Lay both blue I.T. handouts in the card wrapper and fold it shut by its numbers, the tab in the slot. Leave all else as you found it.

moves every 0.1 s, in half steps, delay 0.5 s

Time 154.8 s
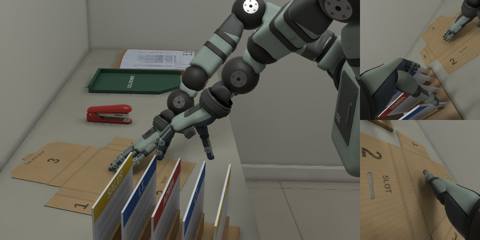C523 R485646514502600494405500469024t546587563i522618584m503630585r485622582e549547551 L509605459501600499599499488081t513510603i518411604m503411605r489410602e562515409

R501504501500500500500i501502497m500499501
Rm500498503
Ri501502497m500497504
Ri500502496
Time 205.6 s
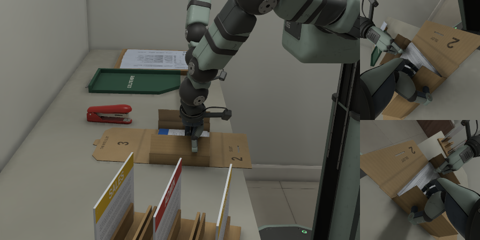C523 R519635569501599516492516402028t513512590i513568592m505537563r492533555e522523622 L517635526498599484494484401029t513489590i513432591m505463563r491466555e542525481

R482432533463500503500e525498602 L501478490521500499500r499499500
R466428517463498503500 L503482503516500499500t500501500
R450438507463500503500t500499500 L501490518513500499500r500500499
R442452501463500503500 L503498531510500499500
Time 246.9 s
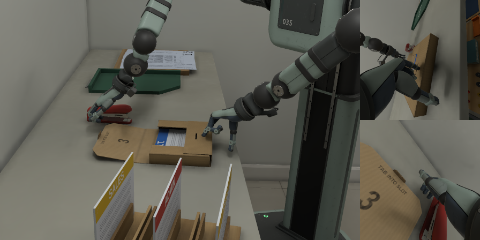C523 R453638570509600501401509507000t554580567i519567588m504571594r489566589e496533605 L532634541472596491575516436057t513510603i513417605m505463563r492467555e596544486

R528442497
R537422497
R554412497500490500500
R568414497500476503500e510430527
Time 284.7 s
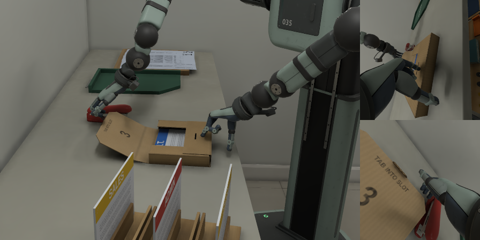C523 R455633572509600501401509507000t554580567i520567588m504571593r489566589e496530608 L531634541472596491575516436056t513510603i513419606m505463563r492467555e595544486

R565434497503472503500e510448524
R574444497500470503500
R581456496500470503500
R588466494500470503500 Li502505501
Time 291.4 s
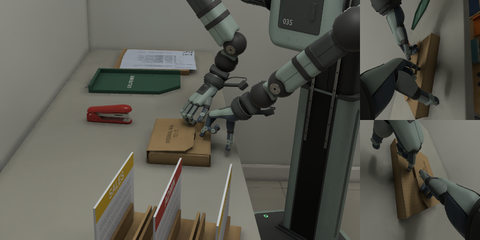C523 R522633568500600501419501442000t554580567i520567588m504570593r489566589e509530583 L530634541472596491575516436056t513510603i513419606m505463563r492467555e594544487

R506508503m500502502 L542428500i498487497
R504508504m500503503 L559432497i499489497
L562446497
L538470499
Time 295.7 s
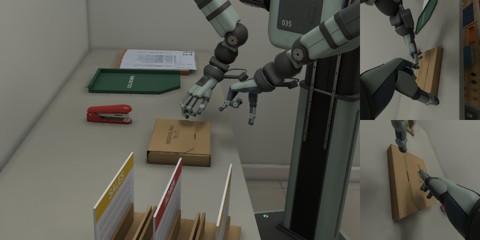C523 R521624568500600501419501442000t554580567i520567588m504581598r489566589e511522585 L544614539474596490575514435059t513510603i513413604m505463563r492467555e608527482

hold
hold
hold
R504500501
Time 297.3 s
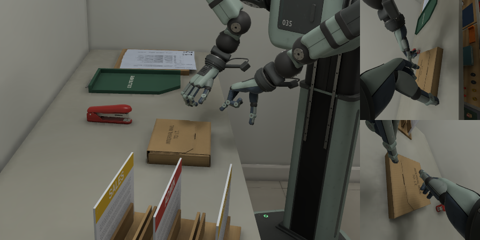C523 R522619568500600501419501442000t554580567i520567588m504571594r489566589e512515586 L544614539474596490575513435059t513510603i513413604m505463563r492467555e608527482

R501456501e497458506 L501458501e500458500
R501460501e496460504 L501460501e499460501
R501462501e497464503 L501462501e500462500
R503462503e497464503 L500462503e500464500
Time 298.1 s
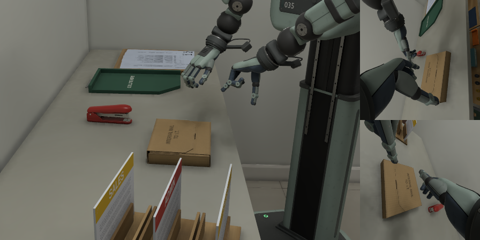C523 R522603568500600501419501442000t554580567i520567588m504571594r489566589e511500588 L544599539474596490575514436059t513510603i513413604m505463563r492467555e608512482

Re496498501
R501500501
hold
hold
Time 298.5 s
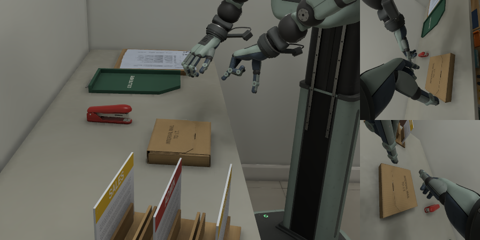C523 R522595568500600501419501442000t554580567i520567588m504571594r489566589e511492587 L544591539474596490575513435059t513510603i513413604m505463563r492467555e608504481

hold
hold
hold
hold
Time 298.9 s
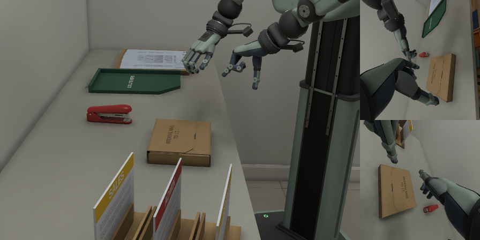C523 R522594568500600501419501442000t554580567i520567588m504571594r489566589e511491587 L544589539474596490575513435059t513510603i513413604m505463563r492467555e608502481

hold
hold
hold
hold
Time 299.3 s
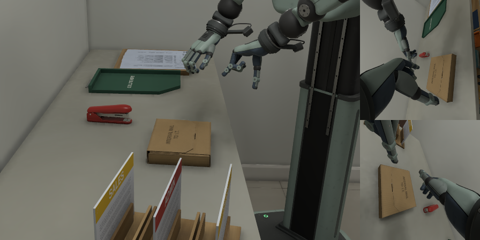C523 R522594568500600501419501442000t554580567i520567588m504571594r489566589e511491587 L544589539474596490575513435059t513510603i513413604m505463563r492467555e608502481

hold
hold
hold
hold
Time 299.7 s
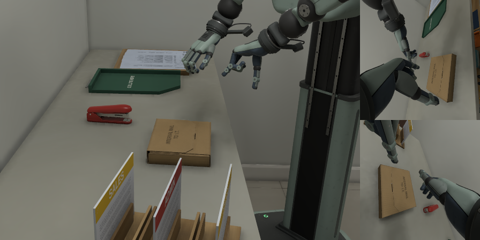C523 R522594568500600501419501442000t554580567i520567588m504571594r489566589e511491587 L544589539474596490575514435059t513510603i513413604m505463563r492467555e608502481

done
